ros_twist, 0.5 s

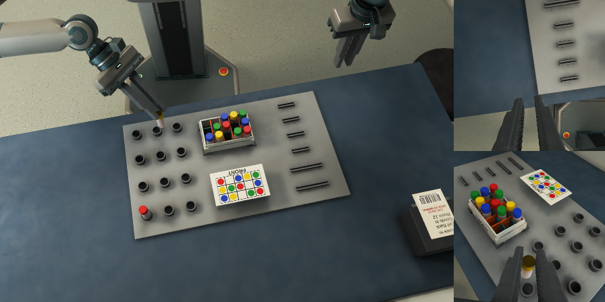R 529 2 931, 42 57 -71, 80 -60 0, 19. L 460 478 1013, 0 0 -100, 14 -99 0, 17. Base. Camera 1053 152 1791, -42 2 -91, 6 100 0

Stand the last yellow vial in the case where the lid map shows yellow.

right_twist: {linear: {x: 0.038, y: 0.193, z: -0.005}, angular: {x: 0.00, y: -0.01, z: 0.00}}
right_gripper: {position: 0.000}
left_twist: {linear: {x: 0.001, y: 0.001, z: -0.001}, angular: {x: 0.00, y: 0.00, z: 0.00}}
left_gripper: {position: 0.017}
cmd_vel: {linear: {x: 0.000, y: 0.000}, angular: {z: 0.000}}
